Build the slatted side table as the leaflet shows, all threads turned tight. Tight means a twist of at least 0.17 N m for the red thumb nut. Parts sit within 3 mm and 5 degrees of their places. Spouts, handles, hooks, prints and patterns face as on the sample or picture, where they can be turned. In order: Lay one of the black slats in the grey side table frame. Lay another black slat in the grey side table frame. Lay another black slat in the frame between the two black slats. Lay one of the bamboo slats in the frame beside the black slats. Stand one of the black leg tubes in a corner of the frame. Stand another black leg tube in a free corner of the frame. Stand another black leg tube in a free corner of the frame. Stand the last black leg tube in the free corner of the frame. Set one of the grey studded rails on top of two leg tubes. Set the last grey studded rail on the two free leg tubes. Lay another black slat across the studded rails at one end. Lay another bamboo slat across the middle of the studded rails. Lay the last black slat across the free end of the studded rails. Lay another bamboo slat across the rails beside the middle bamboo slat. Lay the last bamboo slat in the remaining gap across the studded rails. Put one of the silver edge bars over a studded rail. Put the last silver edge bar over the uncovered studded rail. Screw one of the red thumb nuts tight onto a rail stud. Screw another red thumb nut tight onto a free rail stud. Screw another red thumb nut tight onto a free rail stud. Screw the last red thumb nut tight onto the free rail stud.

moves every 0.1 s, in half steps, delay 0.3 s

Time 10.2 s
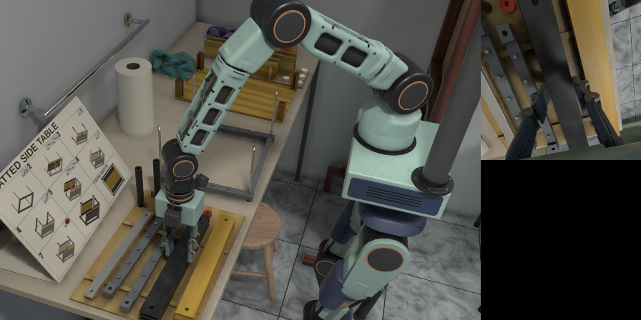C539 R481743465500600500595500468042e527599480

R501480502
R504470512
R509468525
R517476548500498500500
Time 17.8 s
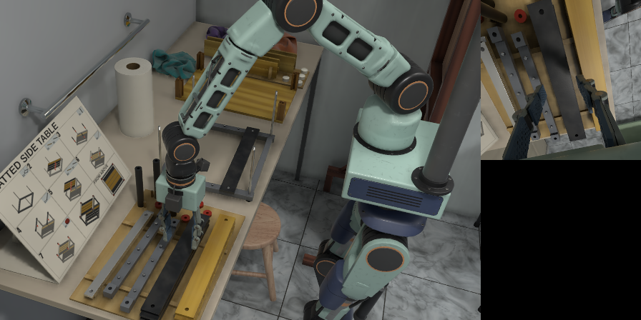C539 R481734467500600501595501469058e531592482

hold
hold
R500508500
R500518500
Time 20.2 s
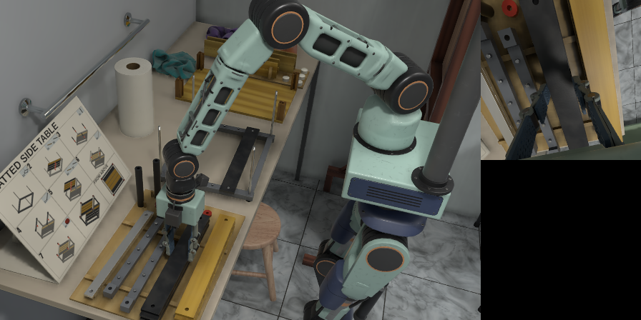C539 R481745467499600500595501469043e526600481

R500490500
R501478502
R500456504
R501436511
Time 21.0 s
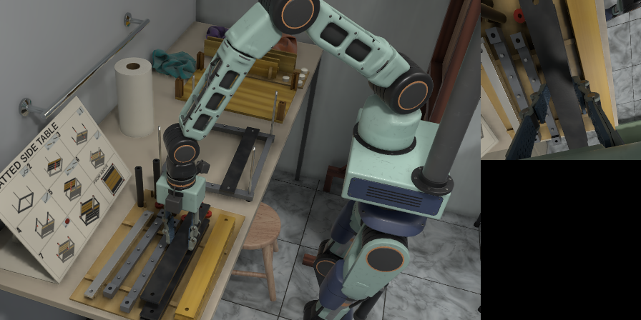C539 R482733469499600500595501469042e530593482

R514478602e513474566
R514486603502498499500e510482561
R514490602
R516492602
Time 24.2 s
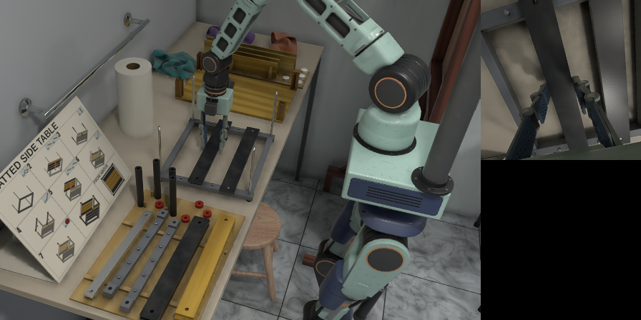C539 R499747579500600500597500474042e537601553

hold
R500502500
hold
hold
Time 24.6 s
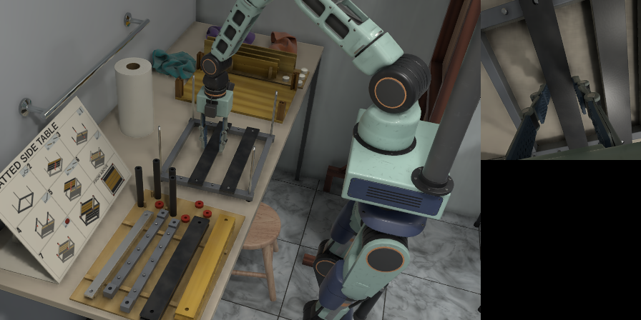C539 R499748579500600500597500474042e537603553

R500500500500500500511
hold
hold
hold
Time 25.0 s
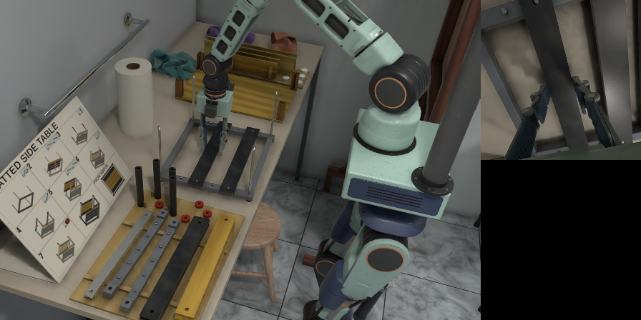C539 R499748579500600500597500474042e536603553

hold
hold
R500490500
R499476498
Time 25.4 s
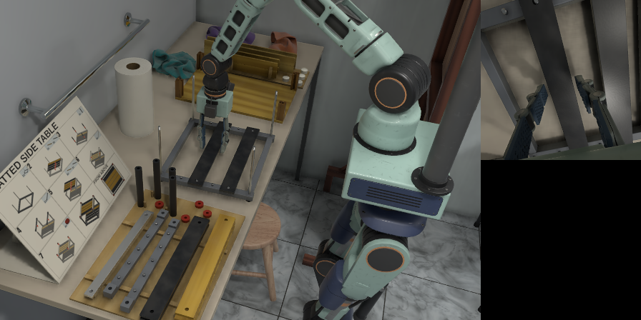C539 R499748579500600500597500474054e536603553

R500456496
R499438489
R497424470
R492422447e525438457
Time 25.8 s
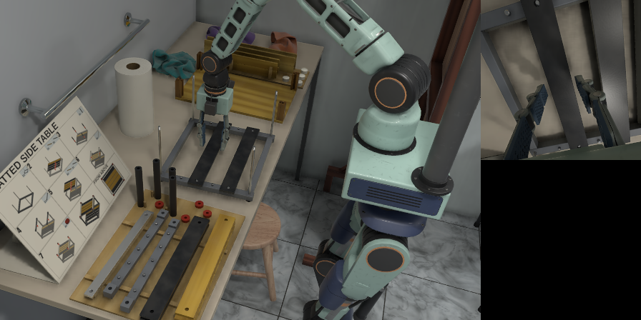C539 R498745579500600500597500474054e537601552

R490436426
R487456412499502498500
R485472399
R486480397
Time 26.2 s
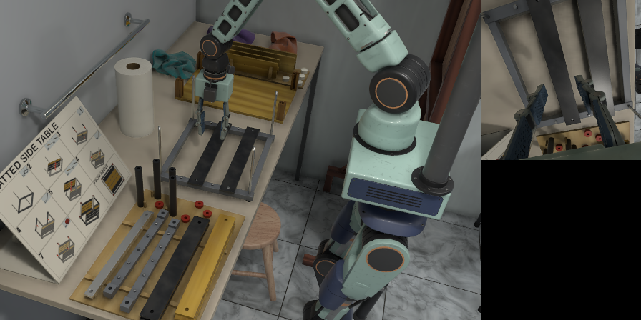C539 R497728570499600501596501474054e542589545

R486484398500502500500
R486484398
R484484398
R484484398
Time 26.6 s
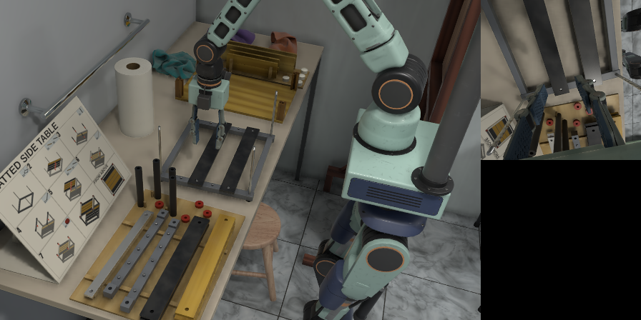C539 R494722548500600501596500473054e542581531

R486484398499502498500
R486484398
R484484398498502501500e502494453
R485484399e503496455
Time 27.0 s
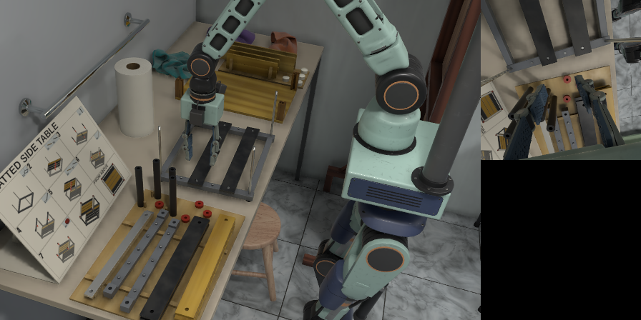C539 R490719525500600501596501472054e542578517

R484484398e503498451
R484484398500502500500e500502450
R486488398
R486496397
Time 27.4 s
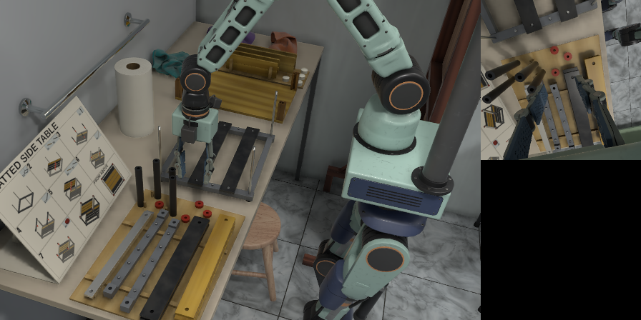C539 R487715503500600500595501470054e542576505

R486516401
R486538410498502501500
R488564431
R492582452
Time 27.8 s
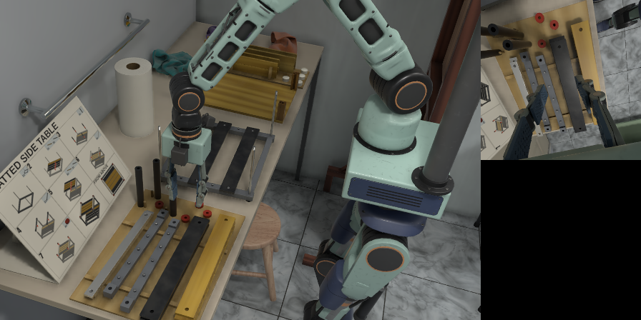C539 R483713479500600501595501470054e542577493

R496584475
R497572490
R499548498
R500530500
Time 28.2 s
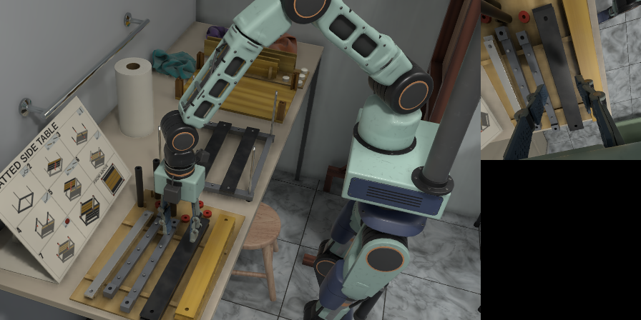C539 R481728466500600501595500469054e535588482

hold
R503504501500500500500
hold
R500500500
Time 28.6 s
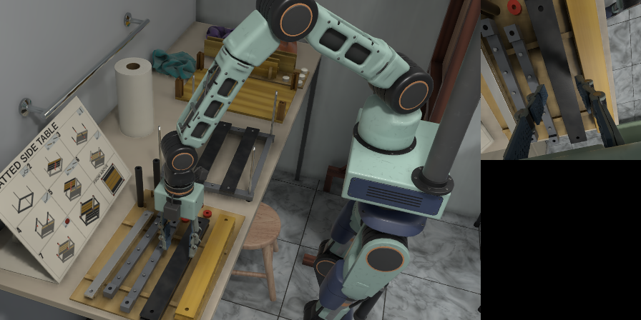C539 R481738465499600500595501469054e530595480

hold
R500508500
R500518500
R500528500
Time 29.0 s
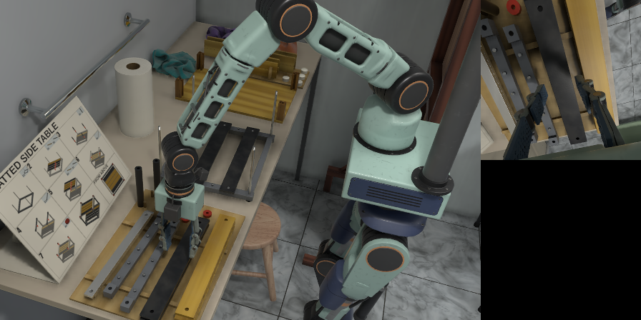C539 R481738465499600500595501469054e529596480

R500532500
R500528500
R499518498
R500508500
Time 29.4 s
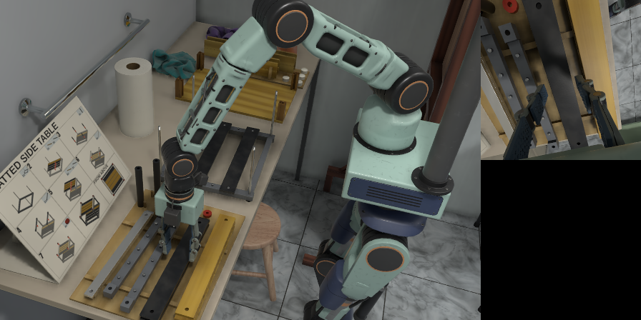C539 R481743465500600500595501469054e528598479

R500502500
hold
hold
R500500500500500500485
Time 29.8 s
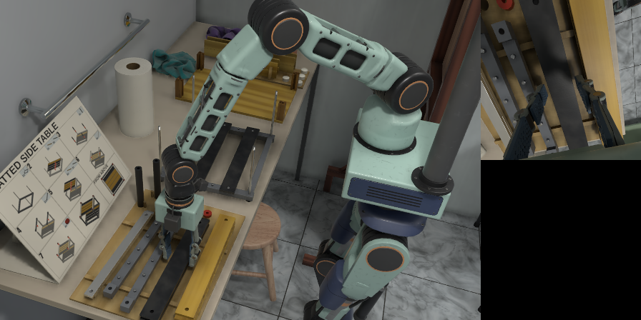C539 R481746465499600500595501469054e526602478

hold
hold
hold
hold
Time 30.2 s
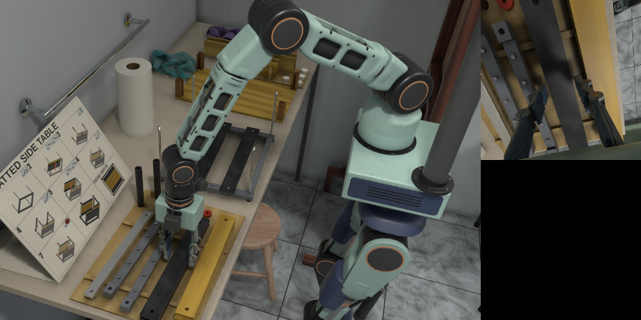C539 R481746465499600500595501469046e526602478

R500500500500500500494
hold
hold
hold
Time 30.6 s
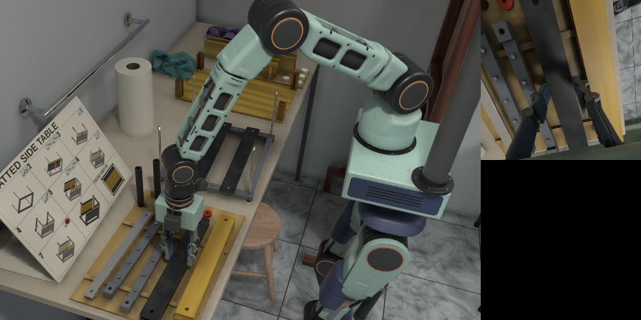C539 R481746465499600500595501469043e526602478

hold
R500490500
R501480502
R504470512e509476518
